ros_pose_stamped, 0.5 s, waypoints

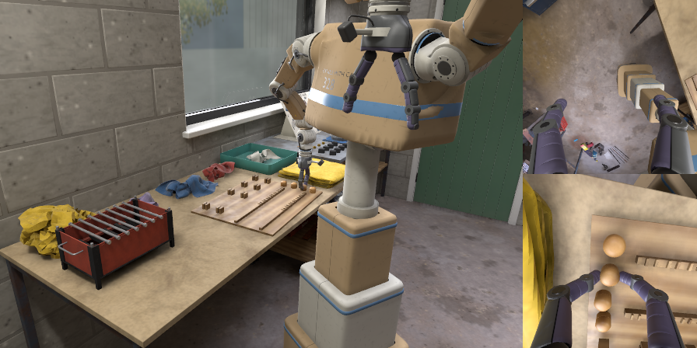R -155 -528 31, 0 0 -100, 81 59 0, 23, tips 0 -20 146, 0 20 146. L 320 360 560, 0 0 -100, 0 -100 0, 126, tips 0 75 146, 0 -74 147. Base. Camera 780 822 672, -44 -83 -34, -89 46 1
right_pose: {position: {x: -0.1549, y: -0.5284, z: 0.0308}, orientation: {x: 0.453, y: 0.891, z: 0.000, w: 0.001}}
right_gripper: {position: 0.0232}
right_thumb: {thumb_x: 0.0000, thumb_y: -0.0202, thumb_z: 0.1457}
right_index: {index_x: 0.0000, index_y: 0.0196, index_z: 0.1459}
left_pose: {position: {x: 0.3201, y: 0.3600, z: 0.5595}, orientation: {x: -1.000, y: 0.000, z: 0.001, w: 0.001}}
left_gripper: {position: 0.1261}
left_thumb: {thumb_x: 0.0000, thumb_y: 0.0745, thumb_z: 0.1460}
left_index: {index_x: 0.0000, index_y: -0.0740, index_z: 0.1466}
base: {forward: 0.0000, left: 0.0000, turn_left: 0.000}

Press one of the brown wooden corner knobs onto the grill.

right_pose: {position: {x: -0.1548, y: -0.5283, z: 0.0707}, orientation: {x: 0.449, y: 0.893, z: 0.000, w: 0.001}}
right_gripper: {position: 0.0082}
right_thumb: {thumb_x: 0.0000, thumb_y: 0.0124, thumb_z: 0.1283}
right_index: {index_x: 0.0000, index_y: -0.0252, index_z: 0.1168}
left_pose: {position: {x: 0.3203, y: 0.3598, z: 0.5596}, orientation: {x: -1.000, y: 0.000, z: 0.001, w: 0.001}}
base: {forward: -0.0008, left: 0.0003, turn_left: 0.000}
